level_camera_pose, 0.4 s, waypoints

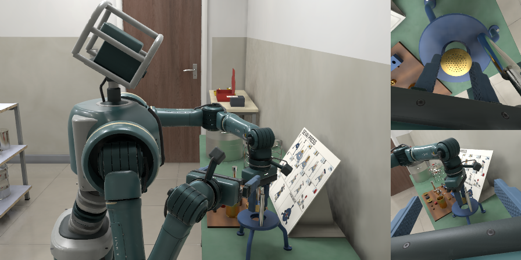R 84 332 842, 47 7 88, 88 3 -48, 110. L 189 517 1072, 0 100 0, -76 0 -65, 44. Base. Camera 655, 0 26 97, 100 0 0
R521583461547507588588503452110 L547629518500600500424500435044 B500500500

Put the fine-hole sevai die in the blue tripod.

L547636518500600500424500435039
